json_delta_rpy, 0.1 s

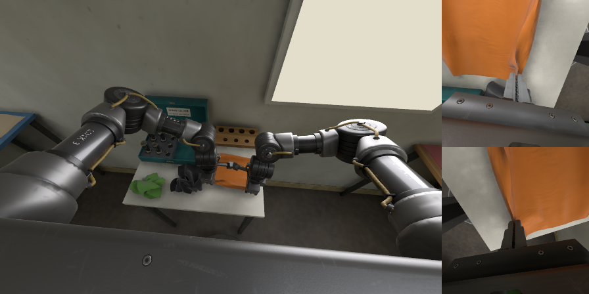R 398 -96 48, 3 6 -100, 99 -14 2, 2. L 422 71 47, 2 -6 -100, -99 14 -2, 3. Base. Head 5 55. Camera 122 6 741, 57 5 -82, 9 -100 0

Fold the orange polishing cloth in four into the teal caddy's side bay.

{"right": {"position": {"x": -4.5, "y": 0.3, "z": -3.9}, "rotation": {"roll": -0.3, "pitch": 0.5, "yaw": 0.0}}, "left": {"position": {"x": -4.8, "y": -0.3, "z": -3.7}, "rotation": {"roll": 0.3, "pitch": 0.4, "yaw": 0.1}, "grip": 0.02}}
